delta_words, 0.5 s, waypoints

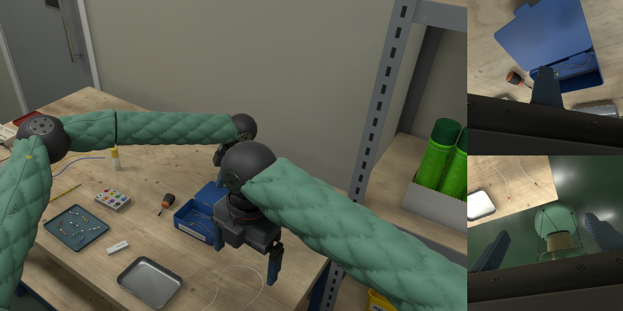R 31 595 492, 0 100 0, 77 0 -63, 110. L -28 818 971, -29 96 0, 24 8 -97, 0. Camera 940, 1 59 81, 100 -2 0

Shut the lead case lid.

R right 1 near 1 tipaway 0 L right 63 down 35 away 84 tipnear 5 cw 13 tipleft 25
